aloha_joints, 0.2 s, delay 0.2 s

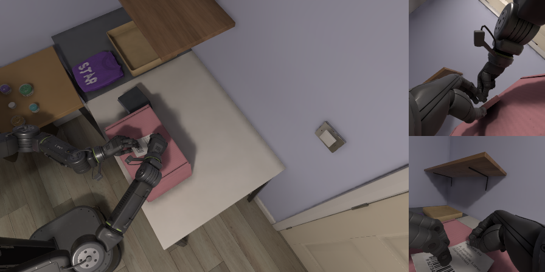R joints 68 13 -58 48 100 -36 -9, 713 18 200, 2 67 -74, 87 35 34, 0, tips 13 35 104, 20 43 105, 5 41 104, -8 34 51, -18 33 46. L joints 44 21 -59 101 -26 -58 74, 636 17 208, 74 -14 -66, -67 1 -75, 13, tips 13 -26 104, 19 -52 105, 6 -52 105, -8 -34 56, -18 -33 50. Torso joints 715. Base. Camera 655 -450 1169, 22 34 -91, 84 -55 0
[0.770, 0.366, -1.025, 1.760, -0.448, -1.015, 1.285, 0.17, 0.013, -0.026, 0.104, 0.019, -0.052, 0.105, 0.006, -0.052, 0.105, -0.008, -0.034, 0.056, -0.018, -0.033, 0.050, 1.180, 0.228, -1.021, 0.833, 1.747, -0.636, -0.163, 0.00, 0.013, 0.035, 0.104, 0.020, 0.043, 0.105, 0.005, 0.041, 0.104, -0.008, 0.034, 0.051, -0.018, 0.033, 0.046, 0.715, 0.000, 0.000, 0.000]

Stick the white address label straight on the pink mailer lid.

[0.772, 0.367, -1.022, 1.765, -0.404, -1.031, 1.267, 0.17, 0.013, -0.026, 0.104, 0.019, -0.052, 0.105, 0.006, -0.052, 0.106, -0.008, -0.034, 0.056, -0.018, -0.033, 0.050, 1.174, 0.225, -1.023, 0.836, 1.741, -0.627, -0.160, 0.00, 0.012, 0.040, 0.103, 0.019, 0.041, 0.105, 0.005, 0.040, 0.104, -0.008, 0.034, 0.051, -0.017, 0.033, 0.046, 0.715, 0.000, 0.000, 0.000]
